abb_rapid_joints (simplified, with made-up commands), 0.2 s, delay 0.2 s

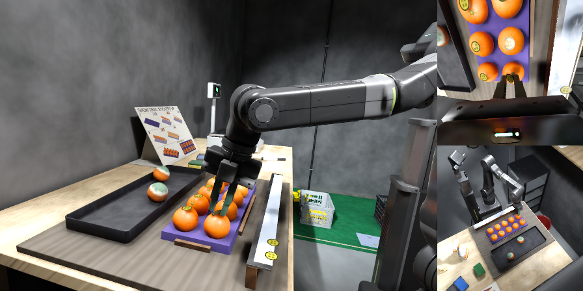R joints 65 19 80 -5 68 -68, 190 -481 94, 2 -24 -97, -8 97 -24, 16. Torso joints 285. Base. Camera 628 -317 319, -91 -36 -19, -37 93 5
MoveAbsJ [65.2,18.7,79.9,-5.3,68.4,-68.5], v10, fine, tool0;
g_MoveTo 15.8;
Set_torso [285.2];
Set_base [0.0,0.0,0.0];

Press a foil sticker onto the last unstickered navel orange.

MoveAbsJ [66.0,21.2,75.9,-2.6,75.9,-70.8], v80, fine, tool0;
Set_base [-0.1,-0.1,0.0];
